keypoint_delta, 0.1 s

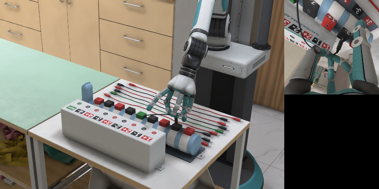R 118 854 1466, -32 84 -43, 60 -17 -78, 0, tips 0 -7 135, 94 -31 144, 5 5 136, -6 5 135, -89 -29 145. Base. Camera 1006, 1 46 89, 100 -1 0

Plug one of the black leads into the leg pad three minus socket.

R499494499514513518513514518t500509493i505498496m494494494r507494494l500500500
